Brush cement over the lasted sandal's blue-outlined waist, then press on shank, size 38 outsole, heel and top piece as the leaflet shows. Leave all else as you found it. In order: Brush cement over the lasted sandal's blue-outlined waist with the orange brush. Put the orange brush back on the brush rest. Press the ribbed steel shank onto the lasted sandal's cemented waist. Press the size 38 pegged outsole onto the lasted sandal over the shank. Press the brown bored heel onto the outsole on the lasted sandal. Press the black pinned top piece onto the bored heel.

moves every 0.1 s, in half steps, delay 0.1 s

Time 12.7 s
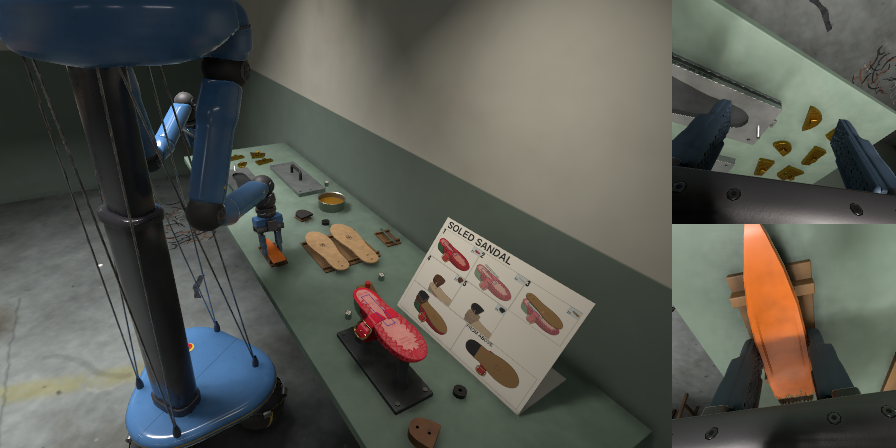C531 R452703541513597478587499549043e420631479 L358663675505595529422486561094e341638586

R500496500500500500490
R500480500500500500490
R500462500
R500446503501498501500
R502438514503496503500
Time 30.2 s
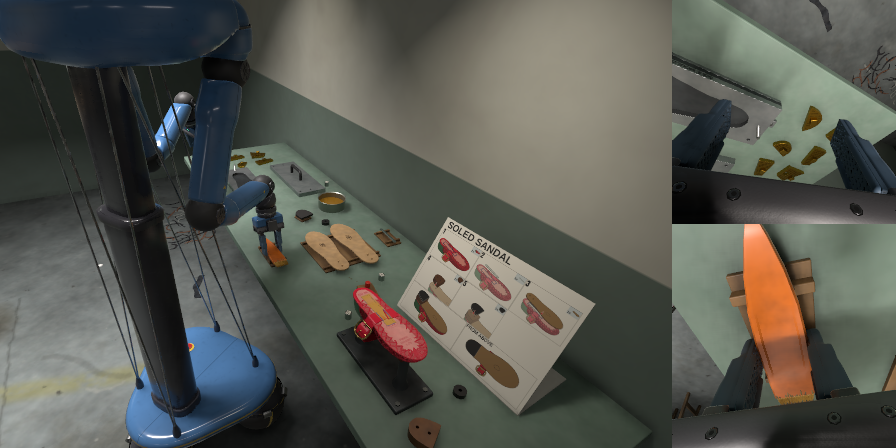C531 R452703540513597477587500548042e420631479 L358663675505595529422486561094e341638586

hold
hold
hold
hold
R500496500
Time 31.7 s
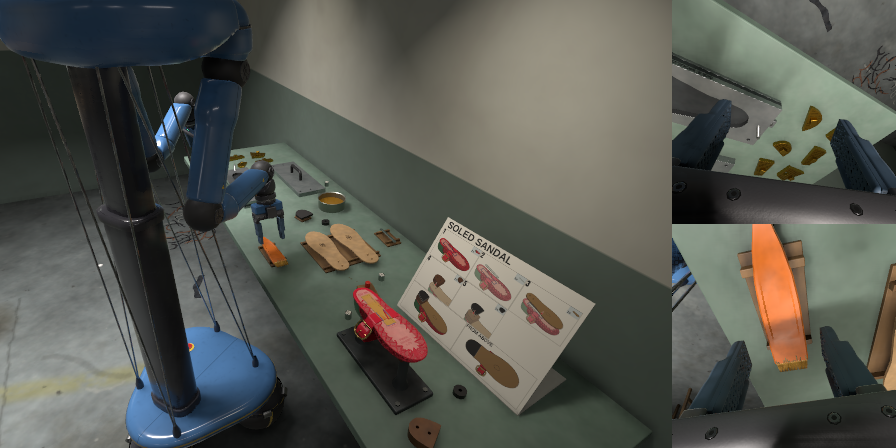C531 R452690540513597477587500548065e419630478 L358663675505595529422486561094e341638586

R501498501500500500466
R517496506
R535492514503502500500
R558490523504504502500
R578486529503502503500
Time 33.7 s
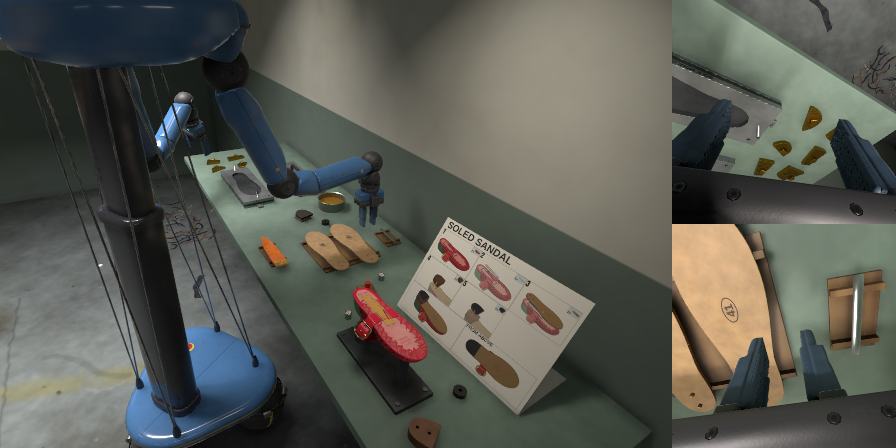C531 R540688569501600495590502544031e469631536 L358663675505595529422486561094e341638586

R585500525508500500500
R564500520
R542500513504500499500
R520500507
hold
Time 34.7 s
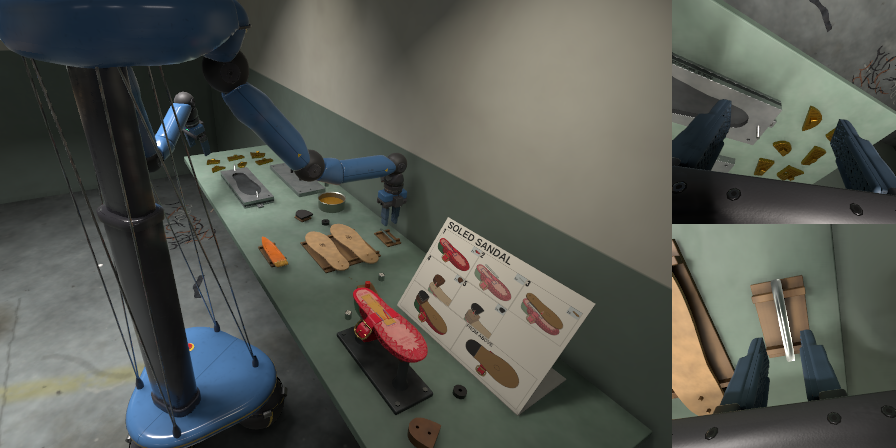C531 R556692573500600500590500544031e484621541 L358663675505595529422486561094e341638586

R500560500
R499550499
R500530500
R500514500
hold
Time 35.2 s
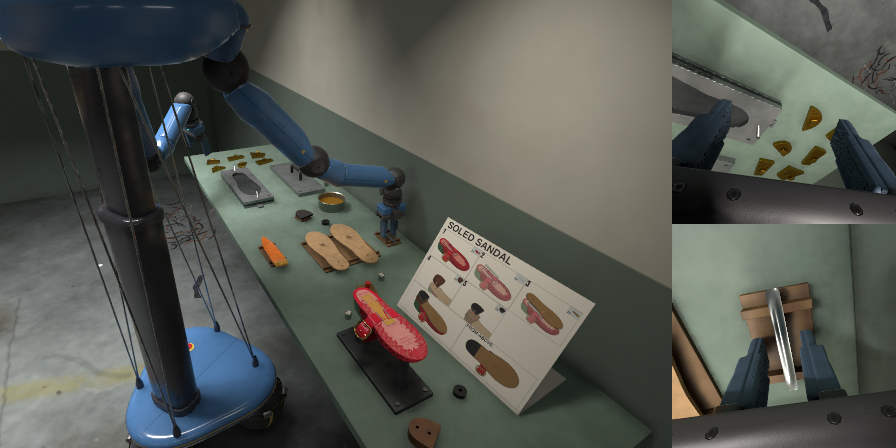C531 R556703573500600500590500544031e487618542 L358663675505595529422486561094e341638586

hold
hold
hold
R499500499500500500469
hold
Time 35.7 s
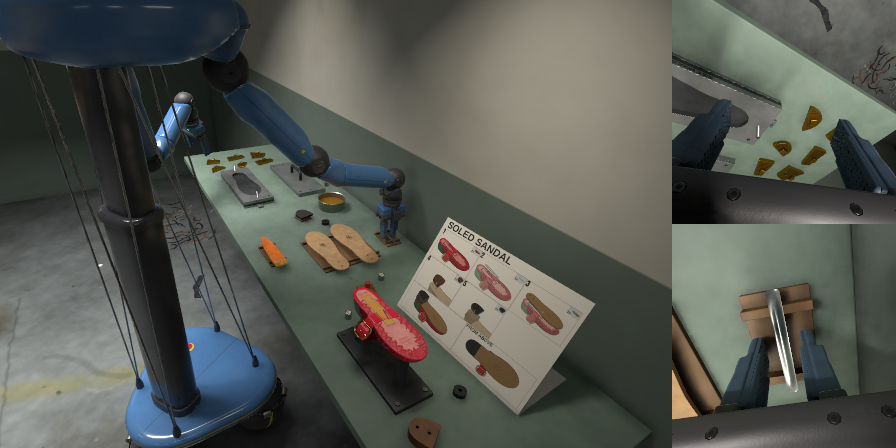C531 R556703573500600500590500544031e487618542 L358663675505595529422486561094e341638586

hold
hold
hold
hold
hold
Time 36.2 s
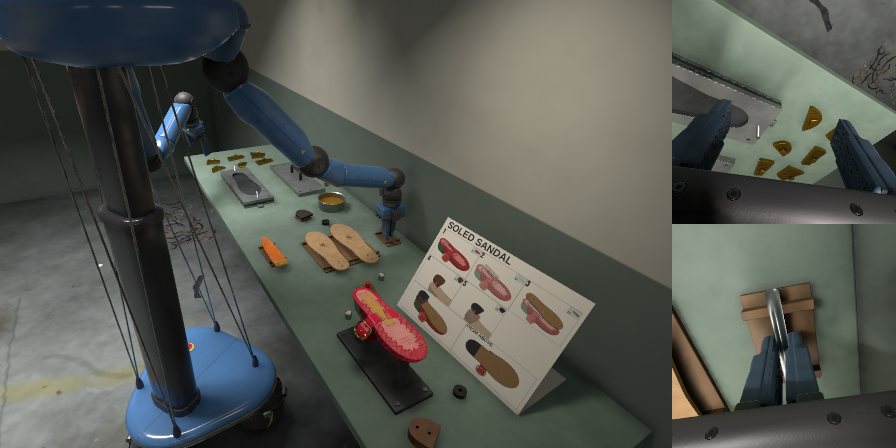C531 R556703573500600500590500544010e487618542 L358663675505595529422486561094e341638586

hold
R500490500
R500474500
R500456500
R497440500500498500500
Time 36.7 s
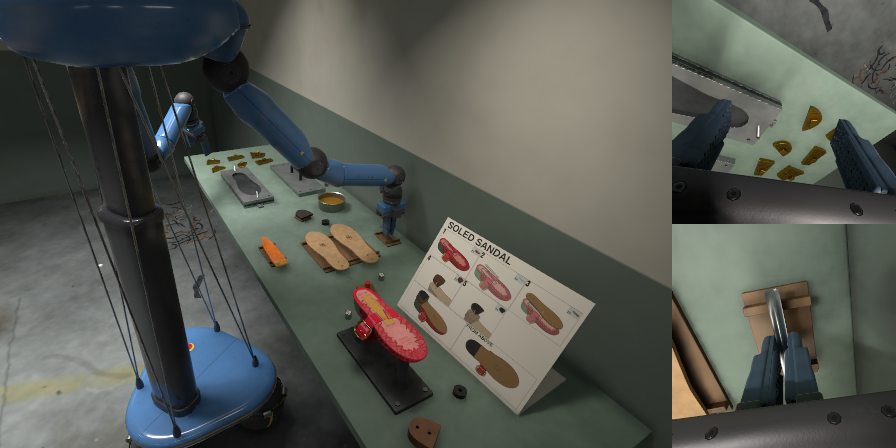C531 R556698573501600500590499544010e485620541 L358663675505595529422486561094e341638586

R493430504501490499500
R483430510503478494500
R473430521503470494500
R467432530503468497500
R466430539503466497500
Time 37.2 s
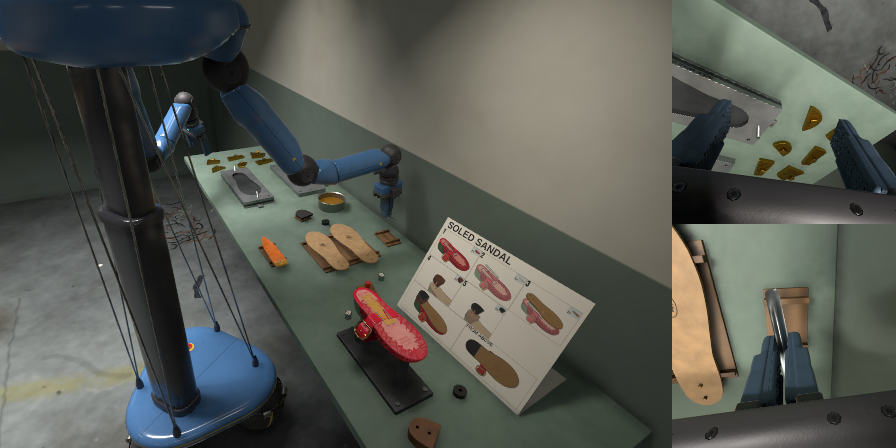C531 R551678578504600504579494561010e477626540 L358663675505595529422486561094e341638586

R464430544501464499500
R465432545501466499500
R468434545501468499500
R473446538500474500500
R479462527500482500500
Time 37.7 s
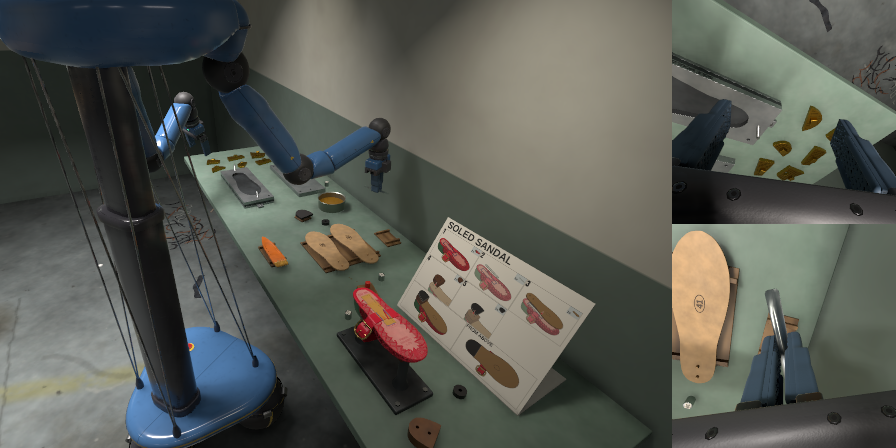C531 R542660590505600506557492582010e475625544 L358663675505595529422486561094e341638586

R487478515501490501500
hold
R500498500500498500500
hold
hold
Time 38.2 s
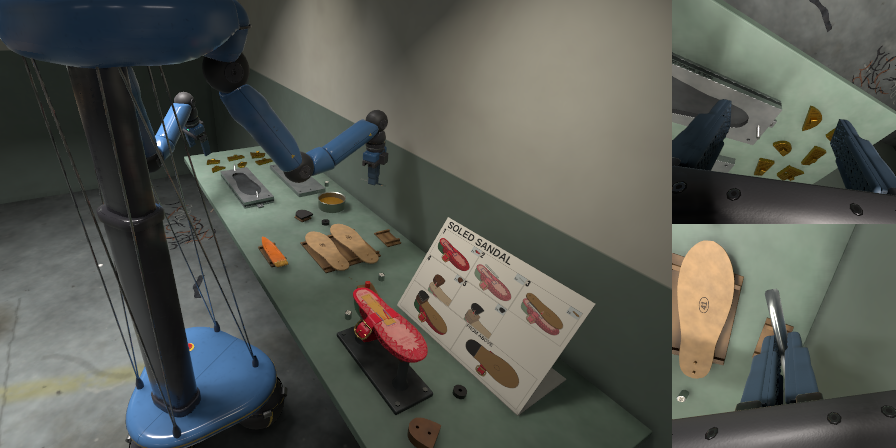C531 R540658591504600507552492585010e475625546 L358663675505595529422486561094e341638586

B500500498
R500500500 B500500492
B500501483
B500501474
B500501465
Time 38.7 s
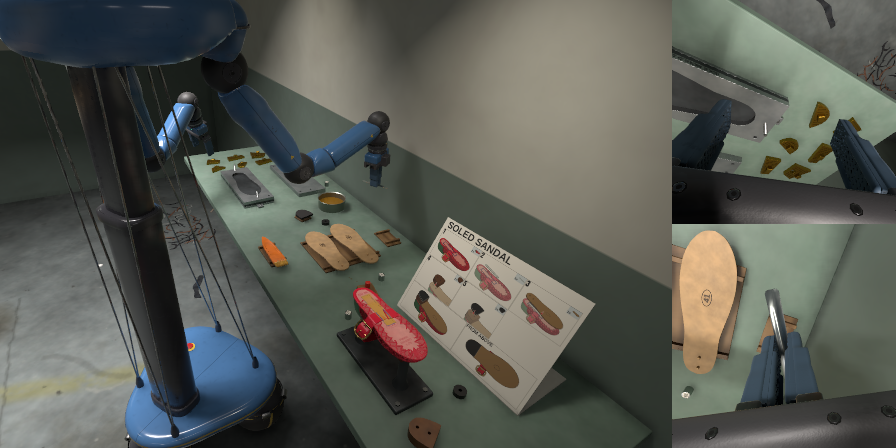C531 R543658584505600506556492582010e475625541 L365663676507595529425486565094e344638587

B499500458
B499501450
B499501443
B500502437
B500501433
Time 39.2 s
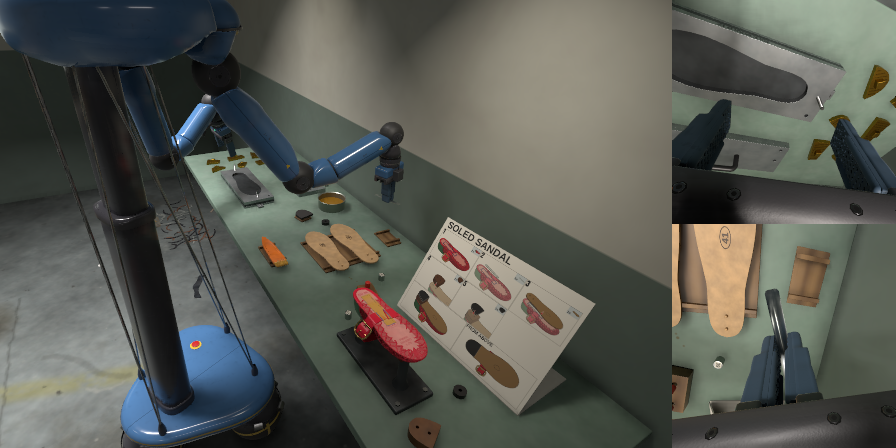C531 R551658549506600505572492569010e476625521 L395663675512595527440486578094e356638593

B500502428
B499502424
B499502422
B499501421
B500501420
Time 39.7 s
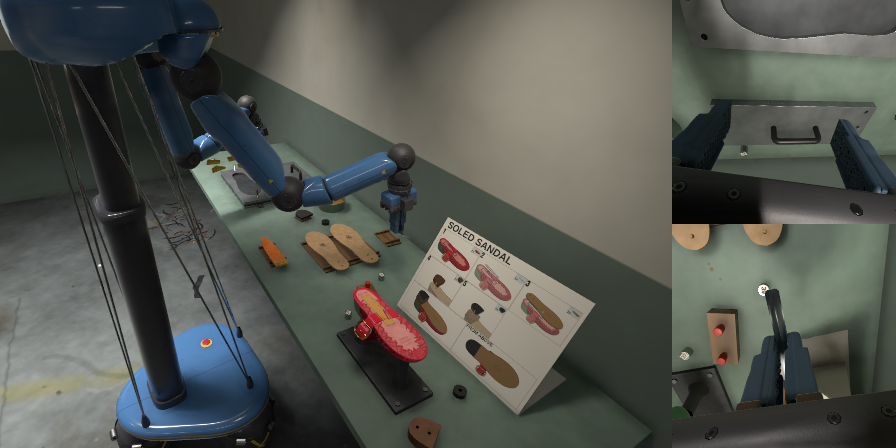C531 R549658498507600504589492546010e469625492 L436663663520595522465486592094e376638596

B500502420
B499502421
B499502424
B499501428
B500501432
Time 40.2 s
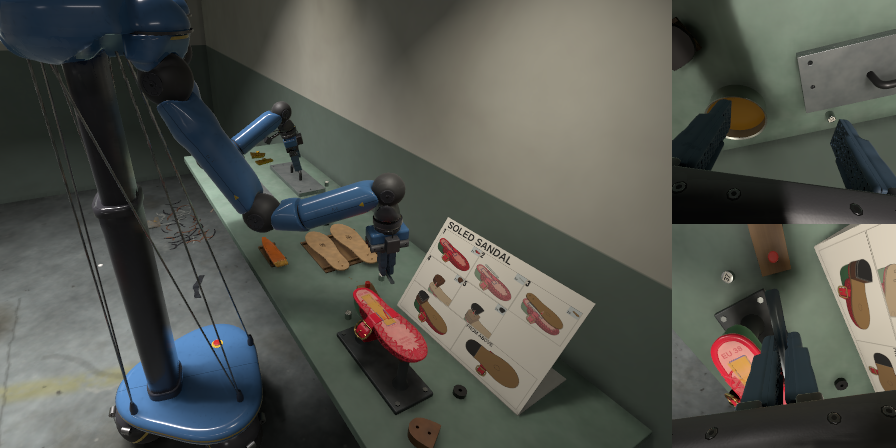C531 R532658448508600501598492518010e455625466 L473663639525595516494486599094e395638593

B500501438
B500502444
B499501451
B499501458
B500501466
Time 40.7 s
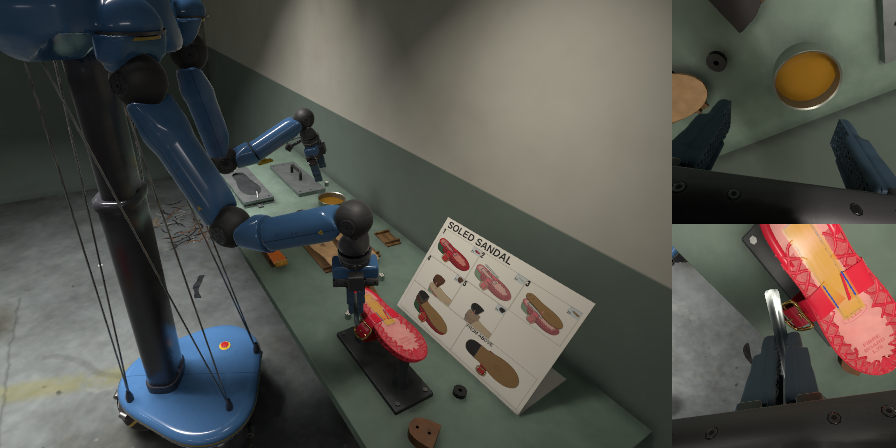C531 R513658418508600500600492497010e440625451 L494663617528595510514486598094e408638587

B500501474
B500500483
B500500492
hold
hold
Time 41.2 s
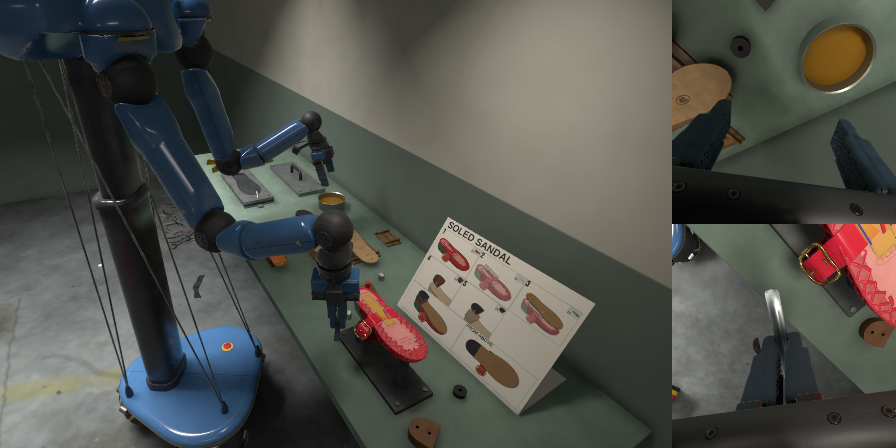C531 R506658410508600499599492491010e436625448 L499663610529595509520486597094e412638585

hold
hold
hold
R507500507500494500500
R517500519500488503500
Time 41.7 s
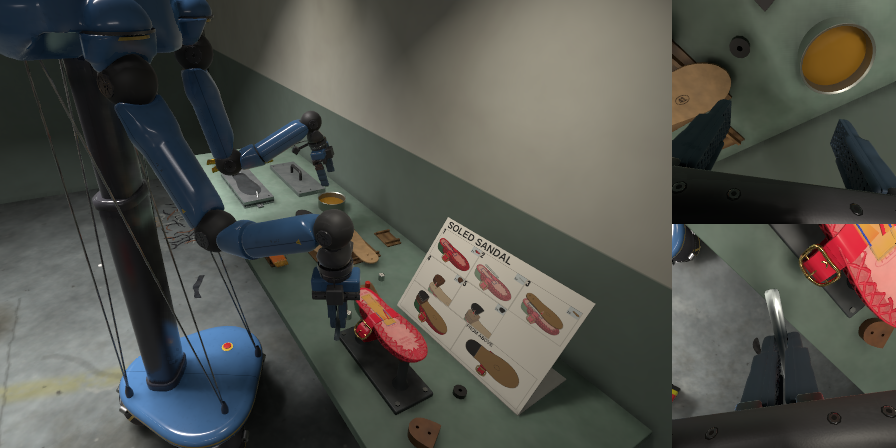C531 R507658411508600499599492493010e436625448 L499663610529595508520486597094e411638585

R530502533500480503500
R538502541500472503500
R543502547498468504500
R547500549498466504500
R547502549500466503500
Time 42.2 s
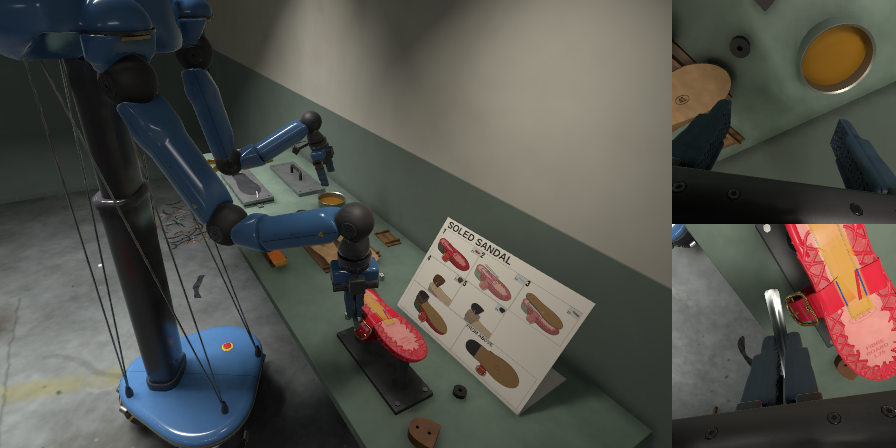C531 R517658422504600500598496519010e444621451 L499663610529595508519486597094e411638585

R546502548500466503500
R542502546500468503500
R539500543500470503500
R530500533500478503500
R519500521499486501500
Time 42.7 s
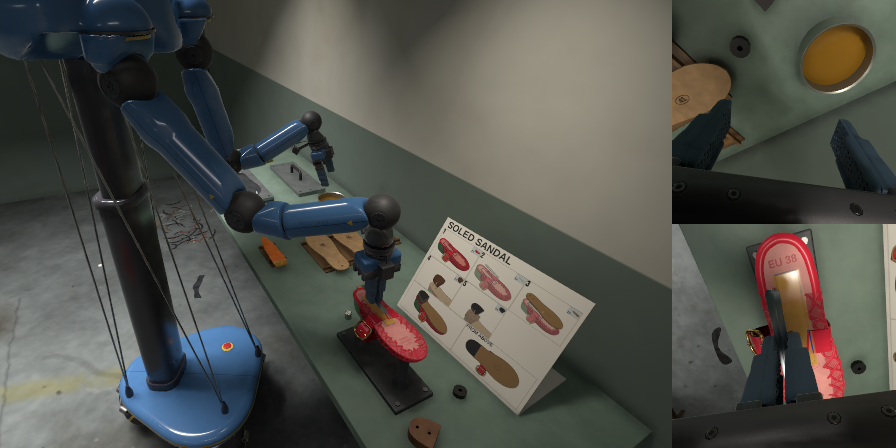C531 R529659434500600500589500546010e453614455 L499663610529595508520486597094e411638585

R508500509500494500500
R503498503
hold
hold
R501516499
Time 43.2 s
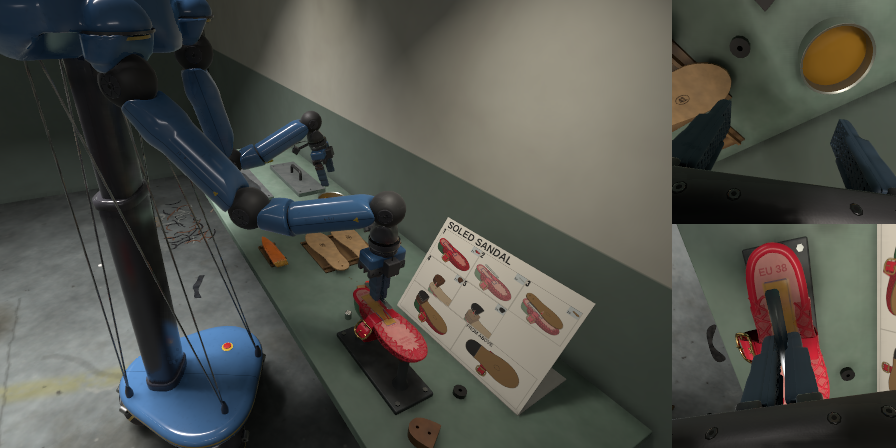C531 R530659435500600500588500548010e454614456 L499663610529595508520486597094e411638585

R501532499
R501534499
R503530497
R500524497
R499518499
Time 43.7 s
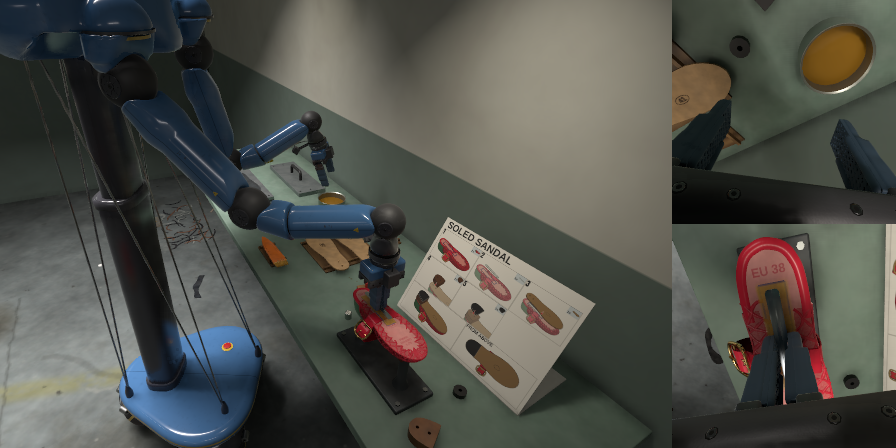C531 R530667434500600500588500548010e453614456 L499663610529595508520486597094e411638585

R499510501
hold
hold
hold
R500500500500500500512
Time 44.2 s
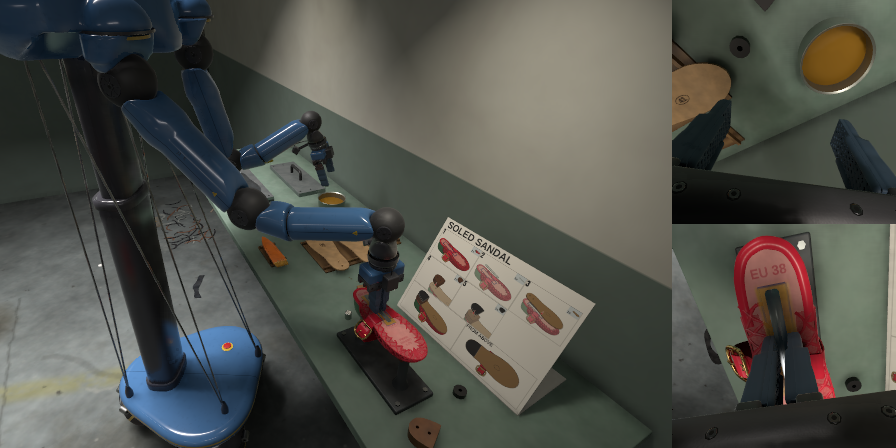C531 R530669434500600500588500548010e453614456 L499663610529595508520486597094e411638585

hold
hold
hold
hold
hold
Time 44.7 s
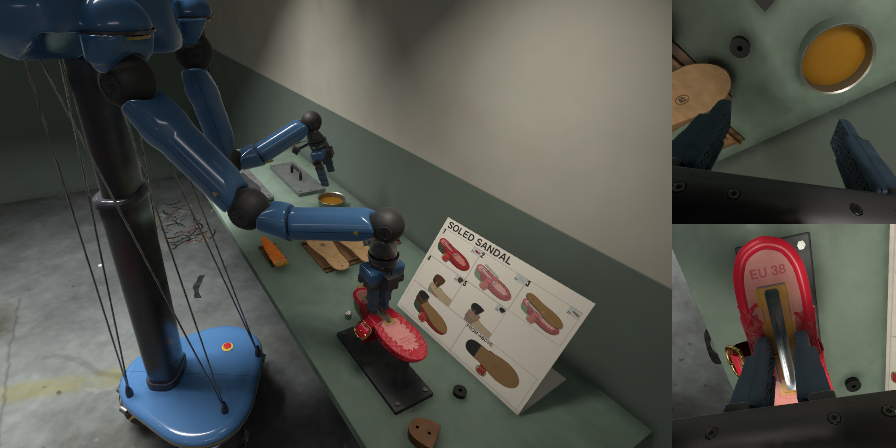C531 R530669434500600500588500548022e453614456 L499663610529595508520486597094e411638585

hold
R500494500
R500488500
R501484499
R499484499
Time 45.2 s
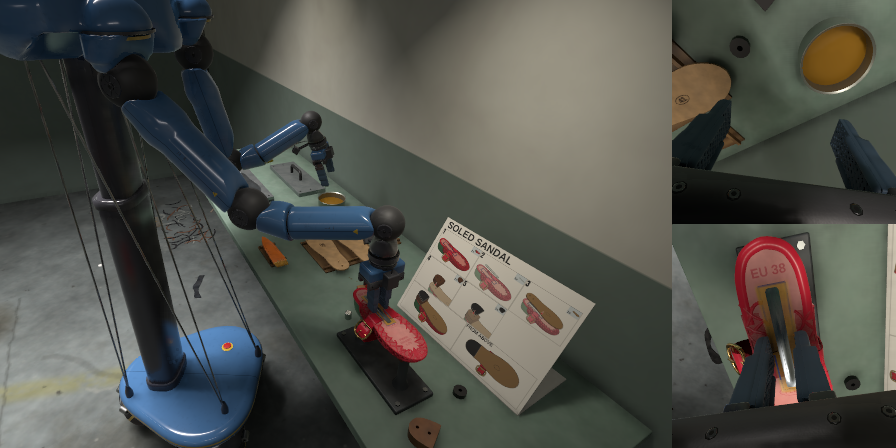C531 R530667434500600500588500548022e453614456 L499663610529595508520486597094e411638585

hold
hold
hold
R500498500500500500478
hold
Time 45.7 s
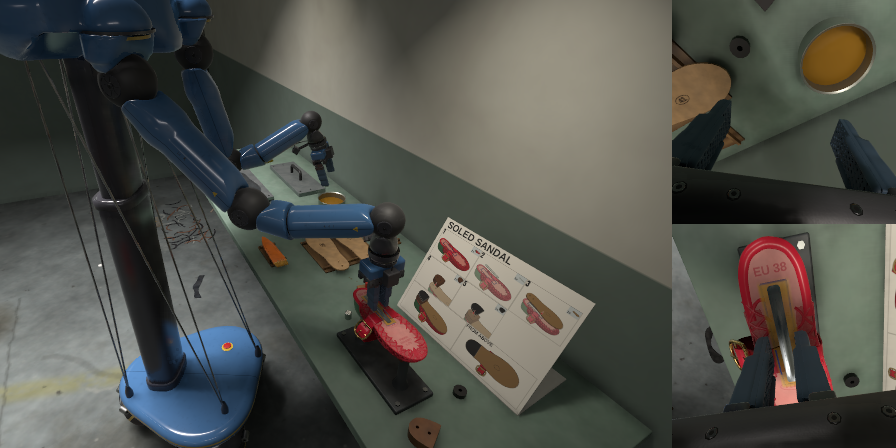C531 R530665434500600500588500548022e453614456 L499663610529595508520486597094e411638585

hold
R500500500
hold
hold
R500504500
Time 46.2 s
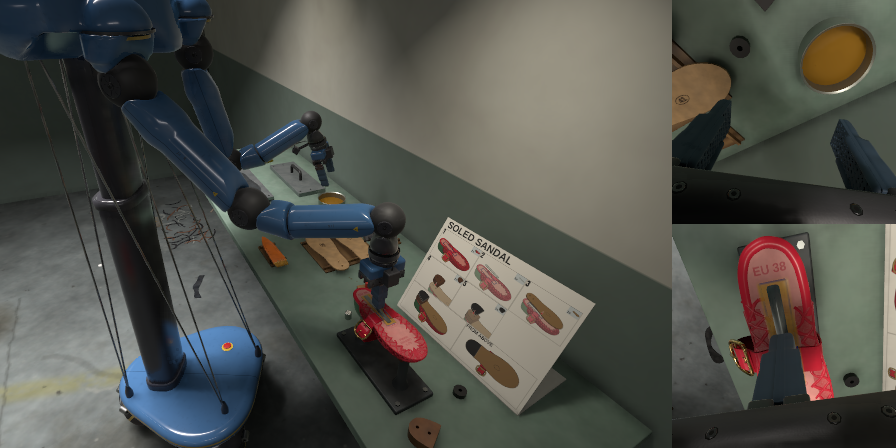C531 R530665434500600500588500548000e453614456 L499663610529595508520486597094e411638585

R499512501
R499518501
R499520501
R500518500
R500526500
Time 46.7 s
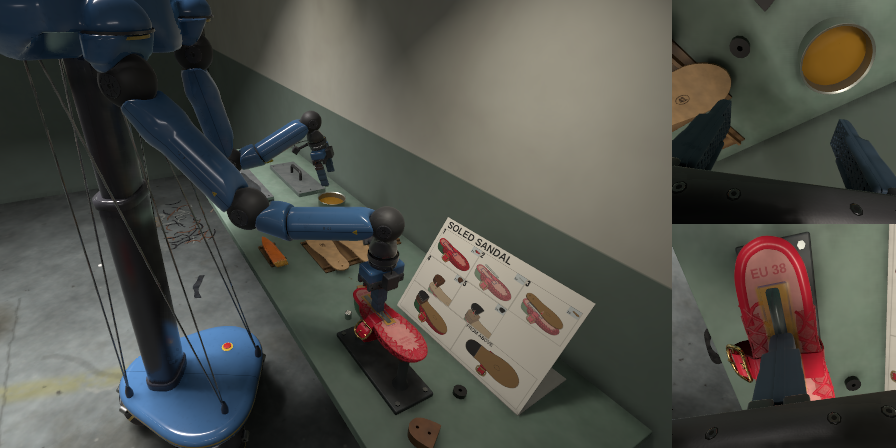C531 R530668434501600500588499548000e453614456 L498662610529595508520486597094e411638585

R500528500
hold
R499522499
R497512500
R499494501
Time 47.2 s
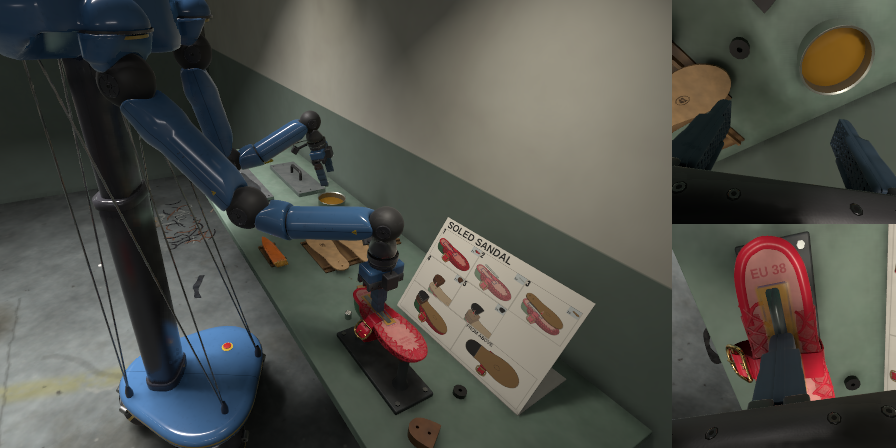C531 R530668434501600500588499548000e453614456 L498663610529595508519486597094e411639585

R499472501
R500458500
R497462500
R497476500
hold
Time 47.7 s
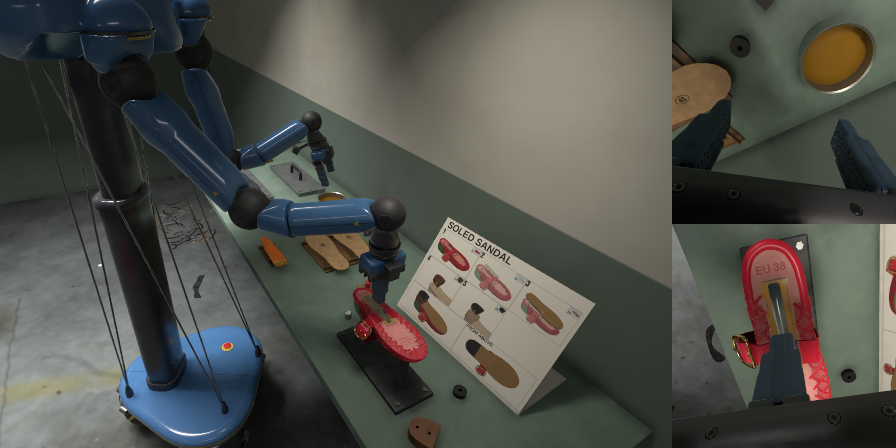C531 R530660434500600500588500548000e454614456 L499662610529595508519486597094e412638585

hold
hold
R500500500
R498498504500500500540
R493498520500500500540
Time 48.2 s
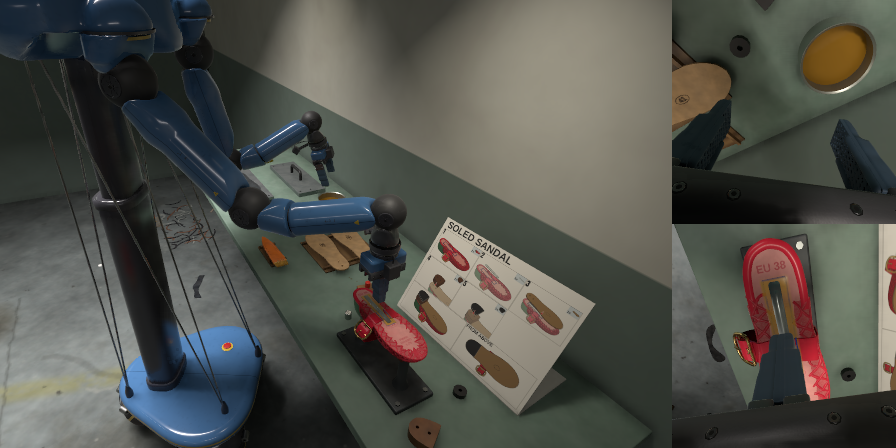C531 R530660434500600500588500548000e454614456 L499663610529595508520486597094e412638585

R488502540499500501540
R483504567498500504540
R476506589498500504540
R472510601498500504540
R471514605500500503540
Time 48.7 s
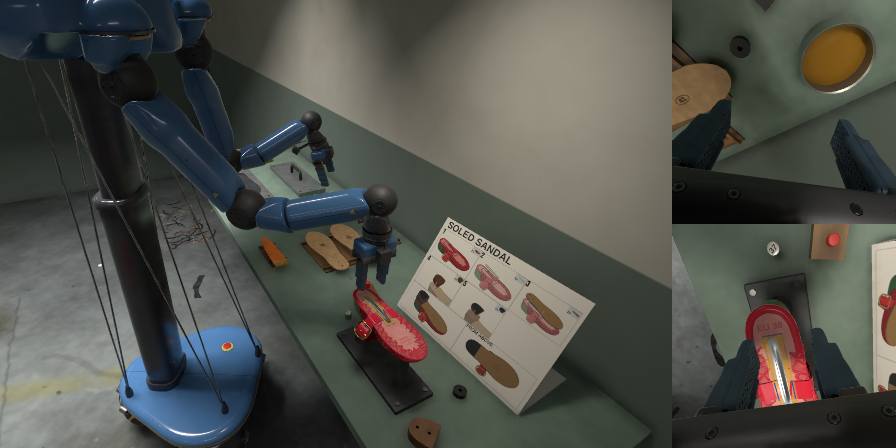C531 R525662454498600499588503548063e449620465 L499663610529595508520486597094e412638585

R472520603499500501530
R471524602
R471526602
R472526601
R472528601
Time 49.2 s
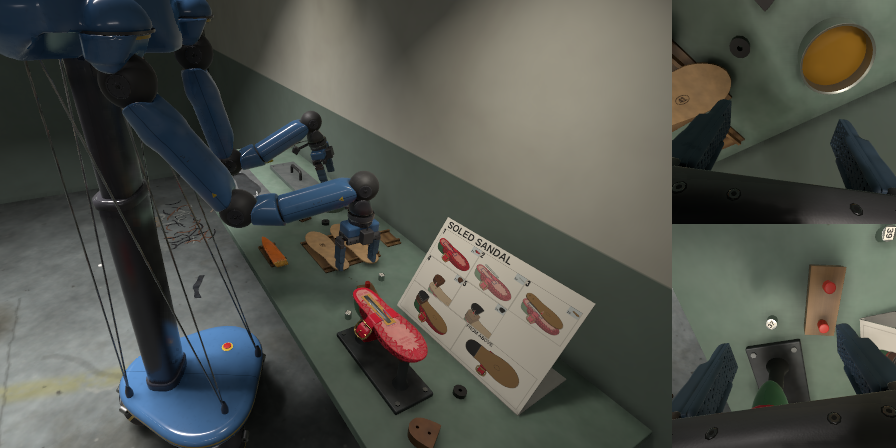C531 R517669483497600498588504548093e441626477 L499663610529595508520486597094e412638585

R472530601
R471532602503500500500
R471530602
R470530600501500499500
R471530599
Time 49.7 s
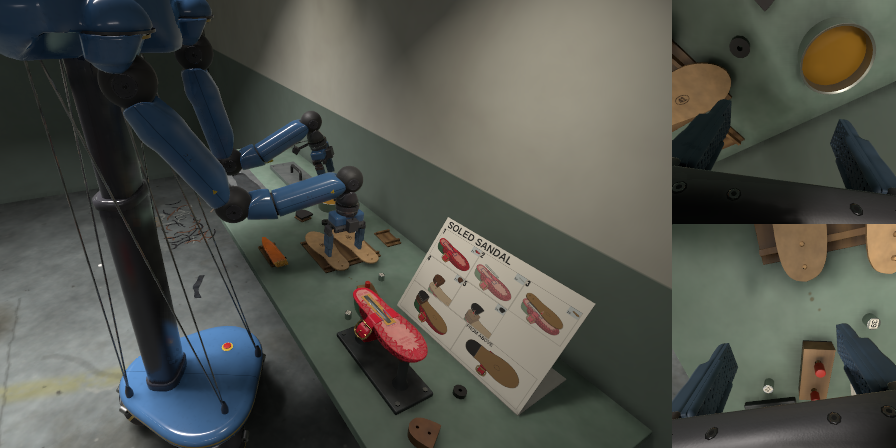C531 R510677511497600498588503548093e436628487 L499663610529595508520486597094e412638585

R471530599503500497500
R472530601
R471530596503498497500
R473526589
R478520568501500499500
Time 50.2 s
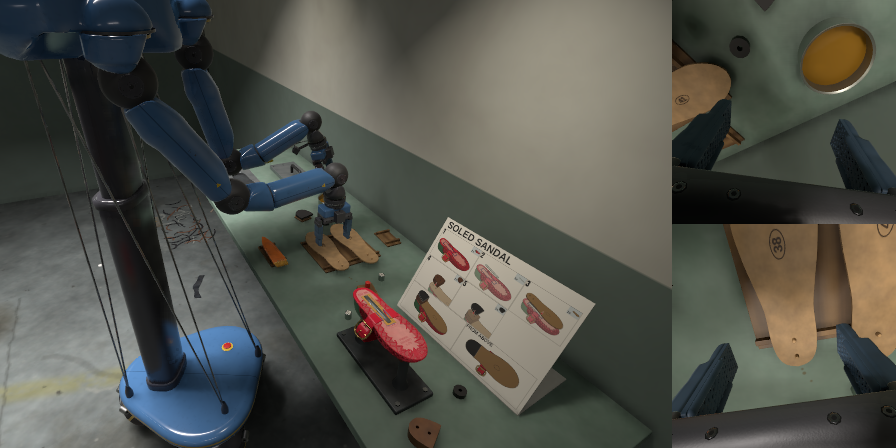C531 R502686538499600500587501549093e434626497 L499663610529595508520486597094e411638585

R487512545
R493506522501500499500
hold
hold
hold
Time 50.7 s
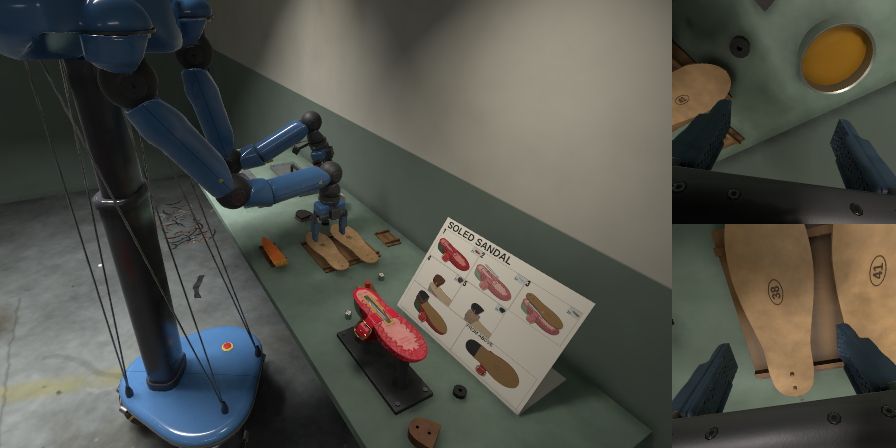C531 R500687544500600500587500549093e433625500 L499663610529595508520486597094e411638585

R497516500
R496536501
R496552501
R499558501
R497548500
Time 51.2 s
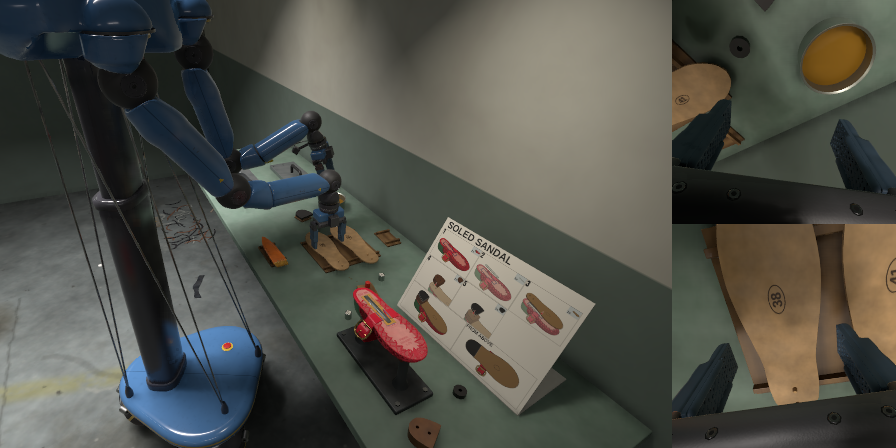C531 R500698544500600500587500549093e434625501 L499663610529595508520486597094e411638585

R500530500
R500514500
hold
hold
hold
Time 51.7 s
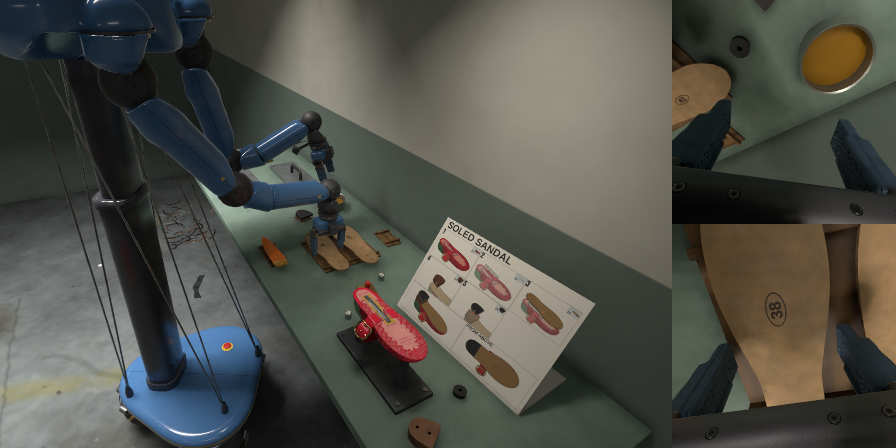C531 R500702544500600500587500549093e435624501 L499663610529595508520486597094e411638585

R500500500500500500497
hold
hold
hold
R499498499500500500497
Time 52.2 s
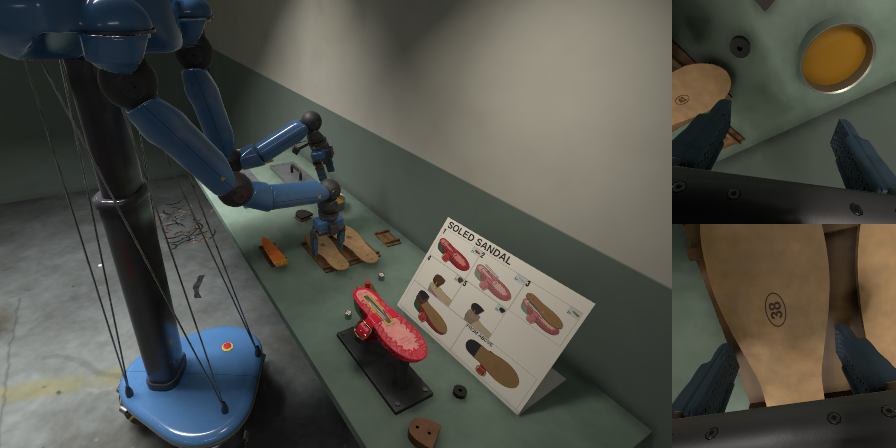C531 R500702544500600500587500549090e435624501 L499663610529595508520486597094e411638585

hold
R500500500500500500497
hold
R500500500500500500497
hold
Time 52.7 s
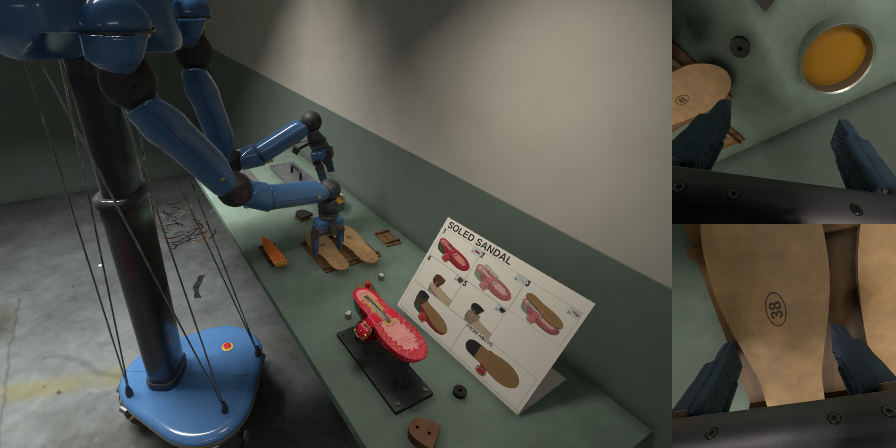C531 R500702544500600500587500549081e435624501 L499663610529595508520486597094e411638585

R500500500500500500497
hold
R500498500500500500497
hold
R500488500500500500497
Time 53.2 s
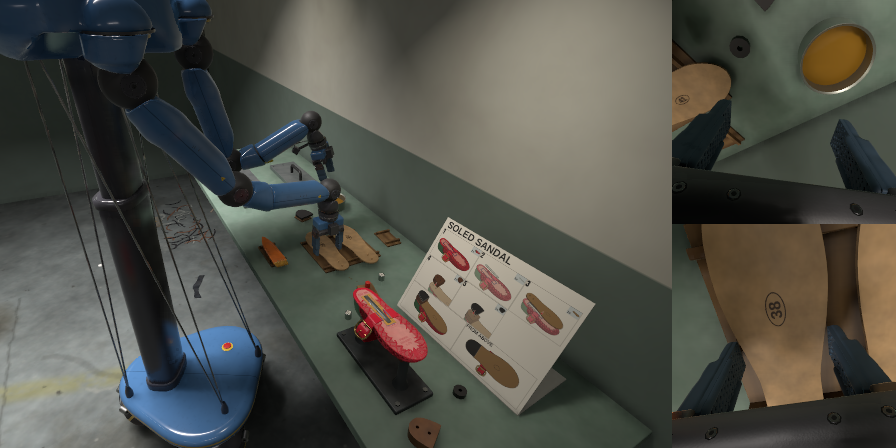C531 R500702544500600500587500549077e435624501 L499663610529595508520486597094e411638585

R500470500
R499454499500498500497
R500442497500496500500
R502448493500486500497
R503466489499474501500
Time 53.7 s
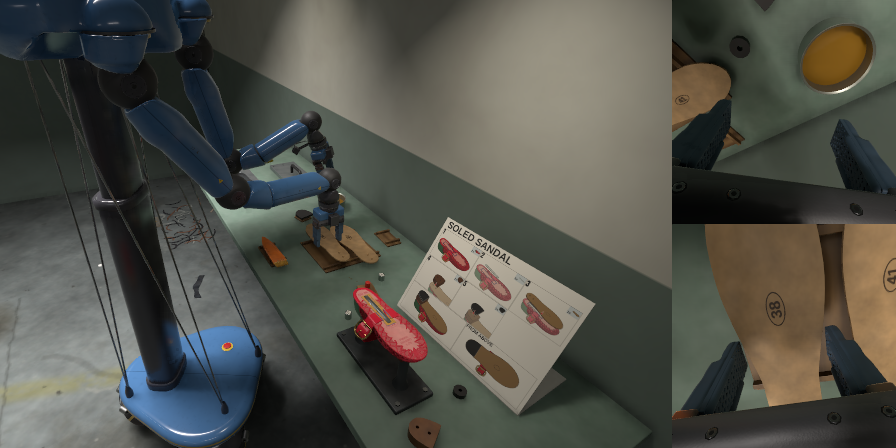C531 R500690544500600500585500553073e433626500 L499663610529595508520486597094e411638585

R505478482497466503500
R508478476497462503497
R508480471497462503500
R509480468499462501500
R510478464499462501497
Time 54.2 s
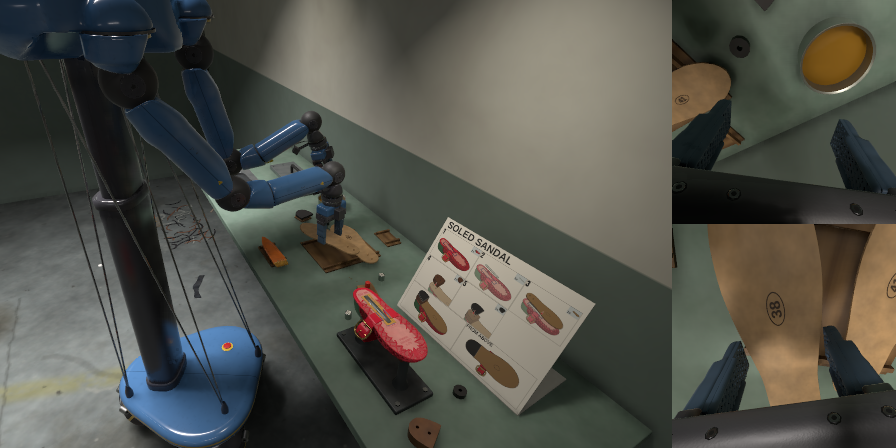C531 R502684537499600498561502579071e434626497 L499663610529595508520486597094e411638585

R510478461497462503500
R512480457497462503500
R515480454499462501497
R515478451499464501500
R514478450497464503500
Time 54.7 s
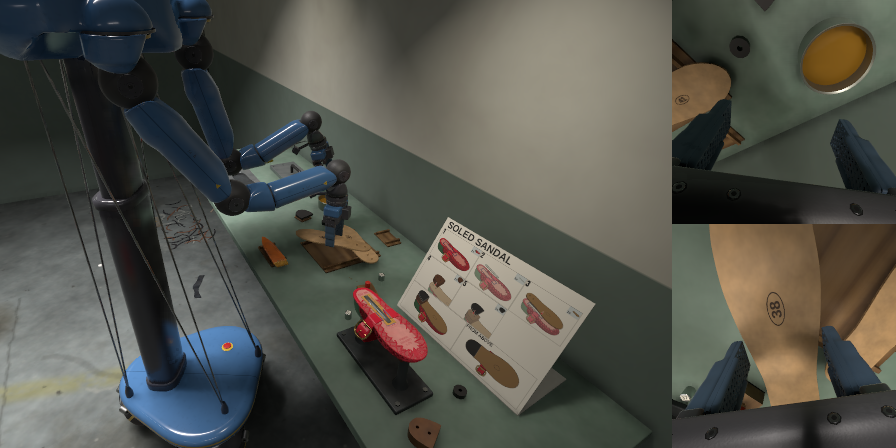C531 R505679524498600496529505596068e434627493 L499663610529595508520486597094e411638585

R514480450497462503500
R514480447497462503497
R514478444497462503500
R515480446499462501500
R514480444499462501500
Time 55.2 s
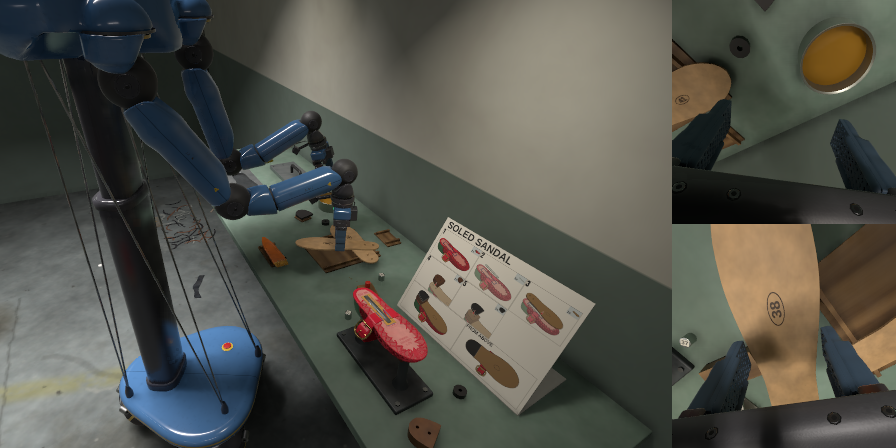C531 R509673510498600493492507599067e436627488 L499663610529595508520486597094e411638585

R514480444496462501500
R514480441496462501500
R514480441499464501497
R514482441499464501500
R513482440499462501500
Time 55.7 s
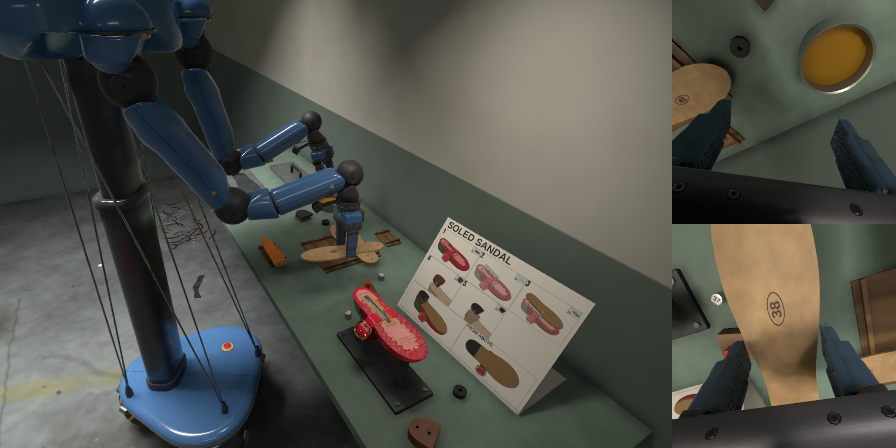C531 R513668493500600491458508590067e437628483 L499663610529595508520486597094e411638585

R511482441499462501500
R511484441499462501500
R510484440499462501500
R510484440499462501500
R510486440499462501500
